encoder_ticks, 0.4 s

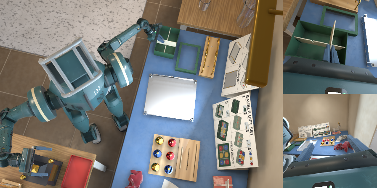R joints -29 41 52 128 -47 72 -58, 310 -301 406, 48 88 -7, 88 -48 6, 110. L joints -49 -7 99 88 -95 66 -62, -178 604 103, 44 51 -74, 76 -65 0, 2. Torso joints 456. Base. Camera 623 63 1802, -29 14 -95, 44 90 0
1717,2520,2642,3502,1518,2864,1390,110,1492,1963,3171,3044,972,2804,1348,2,456,0,0,2048

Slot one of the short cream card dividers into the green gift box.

1717,2520,2643,3503,1518,2864,1391,110,1521,1970,3165,3001,960,2789,1306,0,456,0,0,2048
